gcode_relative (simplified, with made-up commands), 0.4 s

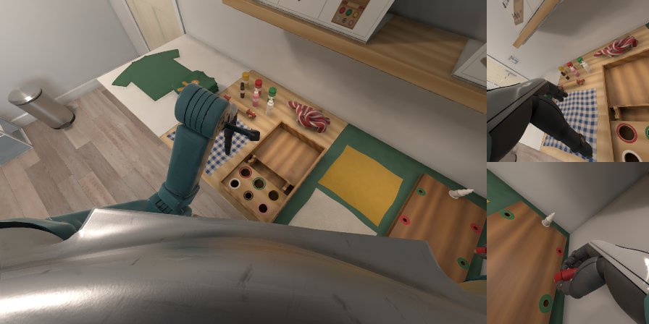R 163 -712 86, -4 -7 -100, 57 -82 4, 18, tips 16 30 124, 24 63 125, 6 62 125. L 403 73 238, 0 0 -100, -100 0 0, 96, tips 15 12 123, 21 -106 124, 4 -106 125. Base. Camera 115 6 629, 45 4 -89, 10 -100 0

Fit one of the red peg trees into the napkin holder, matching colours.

T1 G91 G1 X59.2 Y-62.7 Z-3.9 A0.1 B0.1 C5.5 S2.8
